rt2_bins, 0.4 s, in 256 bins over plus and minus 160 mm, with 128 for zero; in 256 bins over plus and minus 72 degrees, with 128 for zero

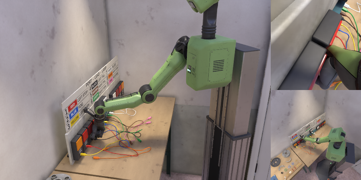R 620 -250 43, 43 41 -81, -37 -74 -57, 1, tips 16 35 106, 18 57 108, 7 45 63, -11 43 56. Base. Camera 688 1018 877, -24 -89 -39, -96 28 -4

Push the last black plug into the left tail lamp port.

0 130 127 128 128 127 128 255 128 128 128 128 128 130 128 128 128 128 128 128 128 128 128
